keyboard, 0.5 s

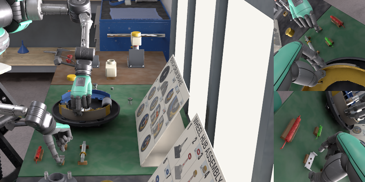R -246 758 1237, 26 96 -4, 9 2 100, 34, tips 15 13 124, 15 81 125, 6 44 74, -10 40 66, -22 39 60. L -208 705 1449, 2 100 5, 8 -5 100, 0, tips 15 -38 124, 24 -52 126, 6 -53 124, -10 -43 56, -22 -41 51. Base. Camera 800, 1 39 92, 100 -2 0

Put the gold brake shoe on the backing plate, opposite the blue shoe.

L> d1 f2 w2
